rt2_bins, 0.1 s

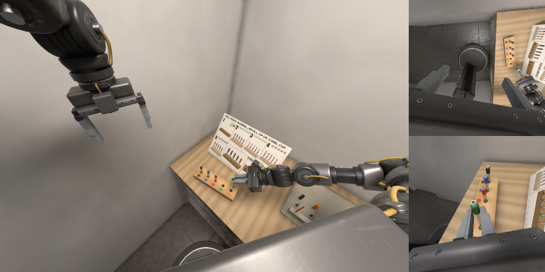R 392 -245 152, 39 71 -59, 88 -48 0, 15. L 431 119 543, -8 -2 -100, 25 -97 0, 110. Base. Camera 128 -20 791, 67 -17 -72, -24 -97 0

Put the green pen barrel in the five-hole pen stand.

0 134 136 124 137 122 109 234 128 128 128 128 128 128 0 128 128 128
